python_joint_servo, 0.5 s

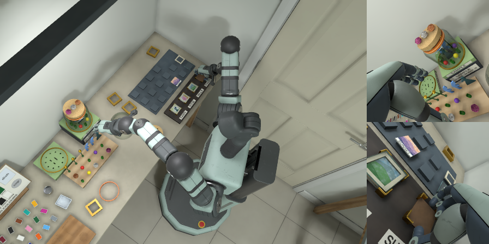R joints 150 49 -75 120 -51 12 -61, 241 -538 18, -1 0 -100, 95 -30 -1, 27, tips 13 12 91, 13 66 92, 5 37 55, -8 35 48. L joints 152 -5 32 93 29 -22 7, 561 37 267, 0 0 -100, -100 0 0, 81, tips 13 10 103, 18 -89 104, 3 -89 105, -11 -90 102. Torso joints 703. Base. Camera 278 449 1526, -1 -41 -91, -95 -28 14
right.servo_j([2.613, 0.848, -1.315, 2.096, -0.888, 0.209, -1.072])
right.gripper.move(0.027)
right.move_thumb(0.013, 0.012, 0.091)
right.move_index(0.013, 0.066, 0.092)
right.move_middle(0.005, 0.037, 0.055)
right.move_ring(-0.008, 0.035, 0.048)
left.servo_j([2.655, -0.083, 0.556, 1.621, 0.506, -0.392, 0.118])
left.gripper.move(0.081)
left.move_thumb(0.013, 0.010, 0.103)
left.move_index(0.018, -0.089, 0.104)
left.move_middle(0.003, -0.089, 0.105)
left.move_ring(-0.011, -0.090, 0.102)
torso.move(0.703)
base.move(0.000, 0.000, 0.000)

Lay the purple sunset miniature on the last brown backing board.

right.servo_j([2.622, 0.780, -1.323, 2.131, -0.888, 0.195, -1.040])
right.gripper.move(0.036)
right.move_thumb(0.013, 0.007, 0.093)
right.move_index(0.013, 0.072, 0.094)
right.move_middle(0.005, 0.037, 0.061)
right.move_ring(-0.008, 0.034, 0.053)
